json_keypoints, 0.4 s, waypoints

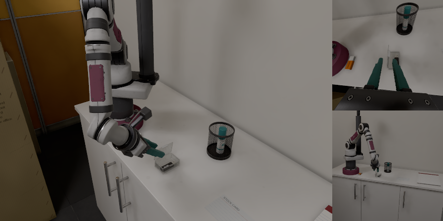R 222 183 69, -60 39 -69, 69 70 -21, 28. Camera 841 306 588, -85 -13 -52, -15 99 0
{"arm": {"points": [294.6, 136.1, 152.2, 205.7, 166.4, 73.8, 238.6, 199.7, 63.9]}}

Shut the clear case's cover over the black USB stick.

{"arm": {"points": [288.7, 154.7, 160.7, 199.8, 185.1, 82.3, 232.7, 218.4, 72.5]}}
